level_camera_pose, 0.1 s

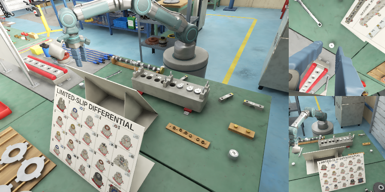R -396 447 844, -8 100 1, -26 -1 -97, 41. Base. Camera 633, -4 64 77, 100 7 0
R401612461492600501474499403041 B500500500

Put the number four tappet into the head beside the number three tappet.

R392621463489599502476499403041
